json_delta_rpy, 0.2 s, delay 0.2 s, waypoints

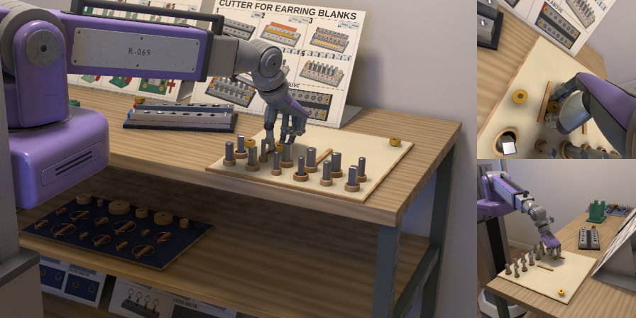R 615 -211 26, -13 3 -99, 96 -25 -13, 31, tips 15 25 122, 23 69 123, 6 72 123, -8 32 78, -18 32 70. Base. Camera -864 -854 626, 83 42 -37, 45 -89 1

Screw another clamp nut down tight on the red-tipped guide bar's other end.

{"arm": {"position": {"x": -1.3, "y": 0.4, "z": -2.0}, "rotation": {"roll": 0.0, "pitch": 0.0, "yaw": 0.2}, "grip": 0.11, "thumb": {"thumb_x": 0.0, "thumb_y": 3.0, "thumb_z": 0.1}, "index": {"index_x": 0.0, "index_y": -7.5, "index_z": -0.9}, "middle": {"middle_x": 0.0, "middle_y": -6.1, "middle_z": 0.1}, "ring": {"ring_x": 0.0, "ring_y": -0.1, "ring_z": -0.2}, "little": {"little_x": 0.2, "little_y": 0.2, "little_z": 0.4}}, "base": {"forward": 0.1, "left": 0.2, "turn_left": 0.0}}
